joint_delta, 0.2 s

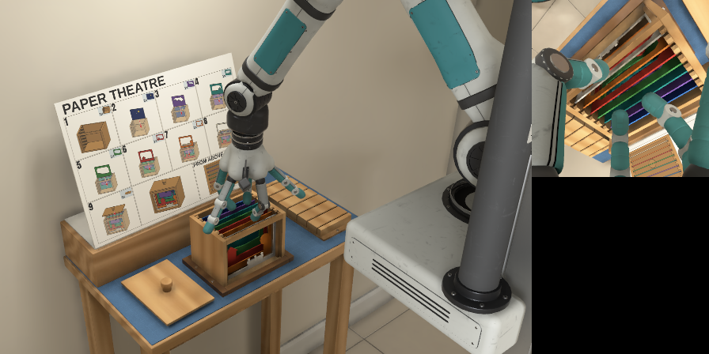R joints -20 29 118 -1 31 24, 494 159 970, 2 0 -100, 100 -5 2, 44, tips 0 -30 146, 111 -36 131, 18 24 147, -18 24 146, -110 -35 132. Torso joints 786. Base. Camera -448 849 1757, 67 -53 -52, -61 -79 1

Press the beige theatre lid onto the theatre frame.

R459514452497539632501t500500500i503499497m500500500r500500500l497499497 B500500500
